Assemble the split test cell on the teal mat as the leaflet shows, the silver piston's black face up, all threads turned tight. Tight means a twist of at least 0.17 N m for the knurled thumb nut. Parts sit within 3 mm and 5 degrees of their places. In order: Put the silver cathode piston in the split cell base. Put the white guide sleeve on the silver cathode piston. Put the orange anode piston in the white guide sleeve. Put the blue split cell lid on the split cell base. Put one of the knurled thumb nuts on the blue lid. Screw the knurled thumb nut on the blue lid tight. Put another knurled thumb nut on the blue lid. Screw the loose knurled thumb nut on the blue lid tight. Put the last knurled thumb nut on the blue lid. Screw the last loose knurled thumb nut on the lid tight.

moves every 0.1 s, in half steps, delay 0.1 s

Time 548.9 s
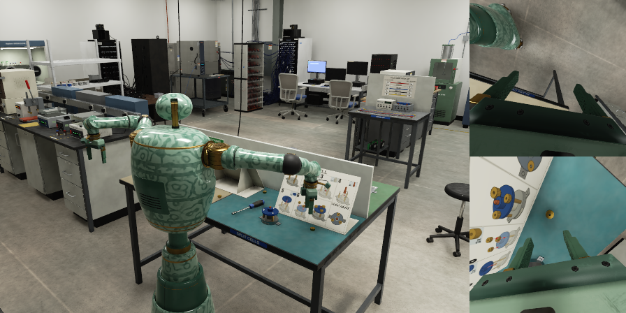C518 R595707660500600501507501400060e558623603 L302664731500600501414500550110e365616765

R515574492
R504560499
R500538500
hold
R497504500500500500500
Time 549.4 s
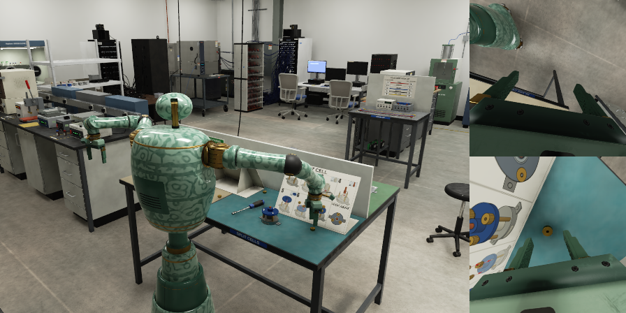C518 R598721658500600500508500400060e560627611 L302664732500600500414500550110e365616765

hold
hold
hold
R500514500500500500482
R500528500
R499532501
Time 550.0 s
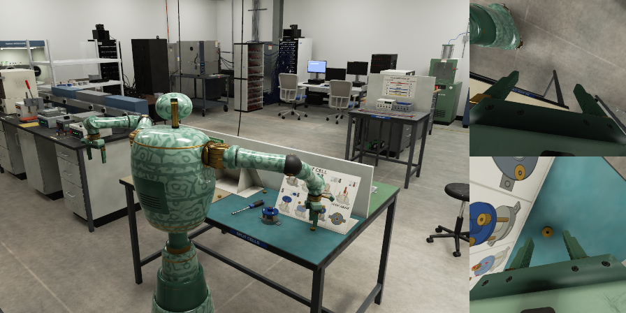C518 R598723659500600500508500400044e560627612 L302664731500600501414500550110e365616765

R500528500
R500526500
R500522500
R500514500
hold
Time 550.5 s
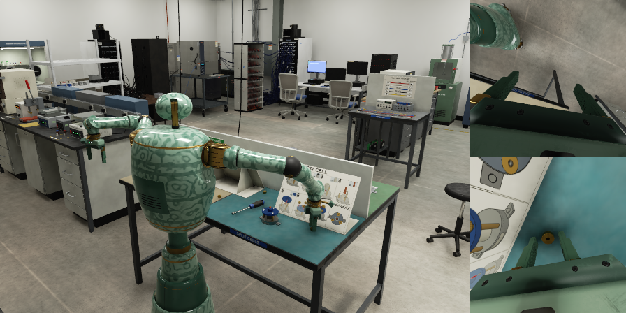C518 R598730659500600500508500400042e560631616 L302664731500600500414500550110e365616765

hold
R499498499500500500473
hold
hold
hold
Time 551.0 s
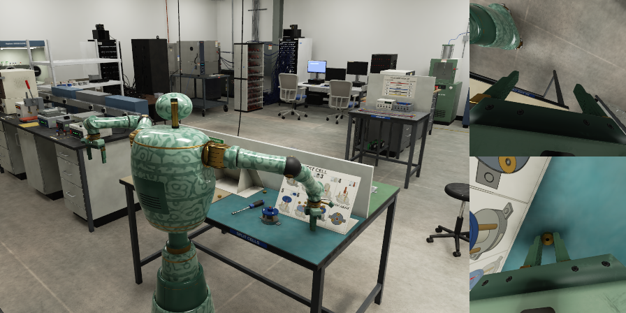C518 R598731659500600500508500400023e560631616 L302664731500600500414500550110e365616765

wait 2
R500476500500500500490
R500450500
R500424500
R499408501
R488398505
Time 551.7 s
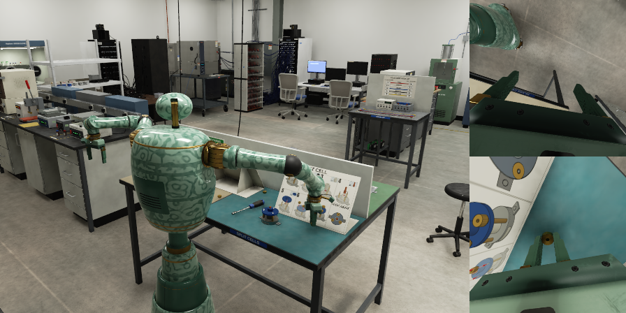C518 R598721659501600500508500400023e560627611 L302664732500600500414500550110e365616765

R477400510500498503500
R449420521499494501500
R424442532499492501500
R407468540499492501500
R401488542500492503500
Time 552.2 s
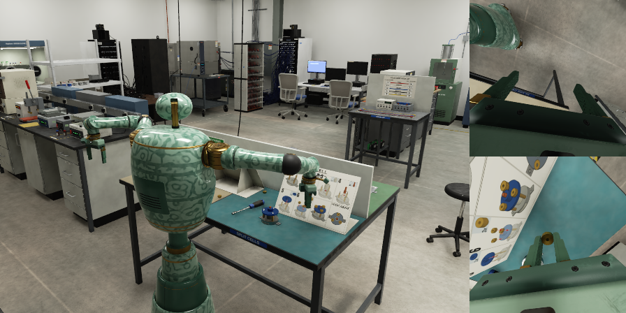C518 R588699663501600500512500401023e557623601 L302664731500600501414500550110e365616765

R395498545501492501500
R395498545501492501500
R395498542500492503500
R395498542500492503500e514490543
R395500545500490500500
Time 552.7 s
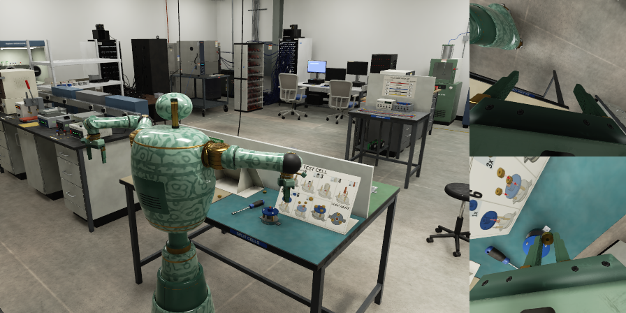C518 R562697674500600500519500402023e558622604 L302664731500600500414500550110e365616765

R401502542500490500500
R411516536500492503500
R430532527
R461542513501498501500
R486542505
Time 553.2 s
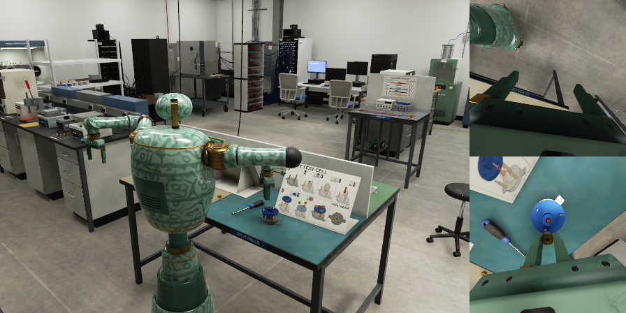C518 R539700684500600500525500403023e561621619 L302664732500600500414500550110e365616765

R497526500
R499510499
R500500500
hold
hold
hold
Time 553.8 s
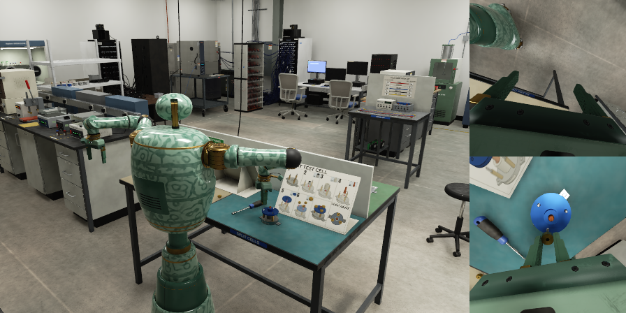C518 R537706685500600500526500403023e561624622 L302664732500600500414500550110e365616765

R501510499
R500522500
R499526499
R499522499
R501518499
R501516499
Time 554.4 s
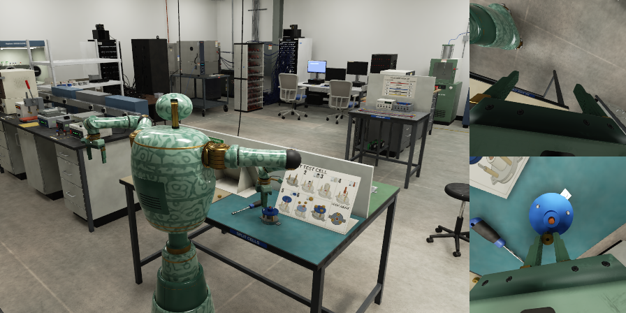C518 R537711685500600500526500403023e561625623 L302664732500600500414500550110e365616765

R500512500
R499512499
hold
hold
R499502499497500500500
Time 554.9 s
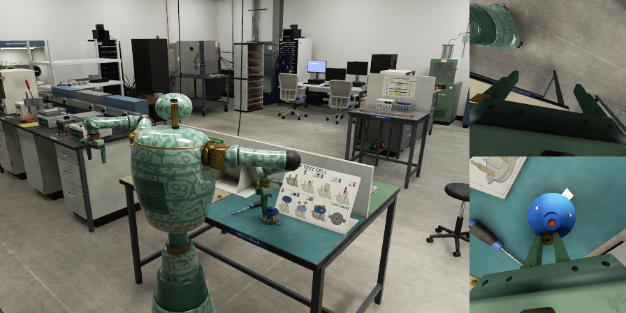C518 R537714685500600501526501403022e561627624 L302664731500600500414500550110e365616765

hold
hold
R500502500500524500500
R501502499500548500500
R501502499500558500500
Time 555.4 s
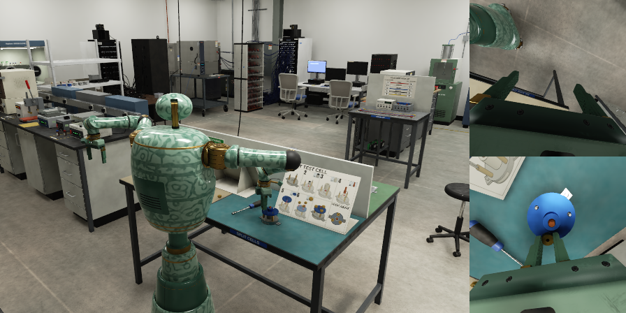C518 R537714685500600500520500402021e561627625 L302664732500600500414500550110e365616765

R501502499500556500510
R501502499500536500507
R500502500500516500500
hold
hold
